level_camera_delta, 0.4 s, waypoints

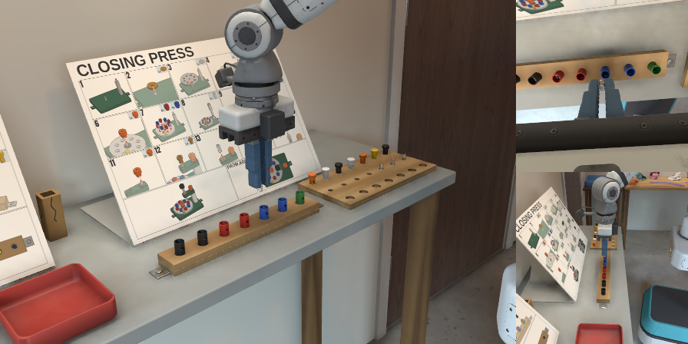R -10 341 809, 0 100 1, 77 0 64, 8. Camera 424, -1 38 93, 100 3 0

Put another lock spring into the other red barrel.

R474514478500500501498
